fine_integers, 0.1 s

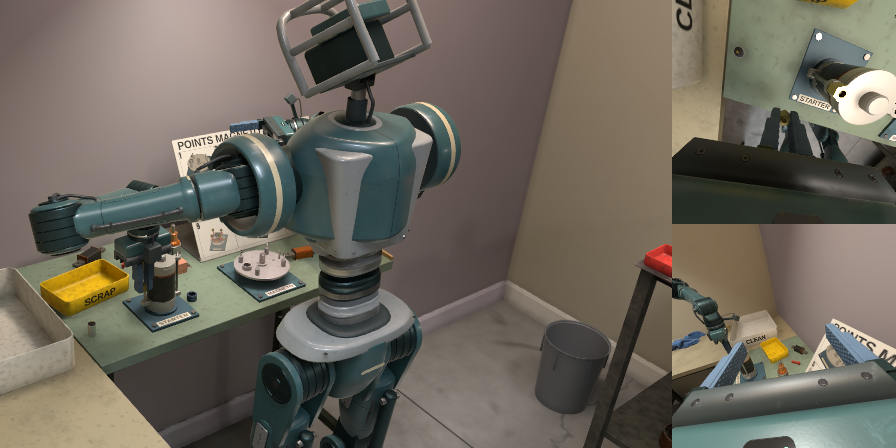R 527 -99 1145, 27 96 -7, 96 -27 6, 110. L 331 272 944, 0 -1 -100, 11 -99 1, 12. Base. Camera -1000 973 1891, 65 -61 -46, -64 -76 11
52742,-9910,114501,-14467,-11598,-14092,11000,33055,27179,94439,31314,1778,12,1243,0,0,0

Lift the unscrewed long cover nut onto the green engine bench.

52741,-9902,114511,-14470,-11603,-14094,11000,31895,29450,90139,31364,136,7,0,-12,4,0
